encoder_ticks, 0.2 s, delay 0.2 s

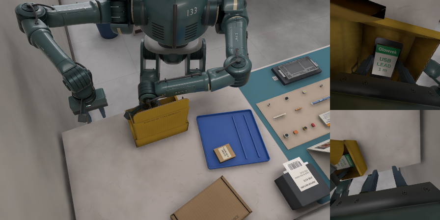R joints 121 55 -118 103 -74 84 23, 455 -281 142, 1 0 -100, 35 -94 0, 40. L joints 90 -1 -98 81 91 -82 13, 417 -91 31, 1 0 -100, -94 -35 -1, 67. Torso joints 307. Base. Camera 864 -18 865, -52 -2 -86, -2 100 -1
3423,2669,706,3217,1209,3006,2307,40,3074,2031,932,2975,3084,1114,2199,67,307,0,0,2048

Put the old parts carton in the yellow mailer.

3423,2669,706,3217,1208,3005,2308,40,3117,2036,977,2984,3119,1064,2201,67,308,0,0,2048
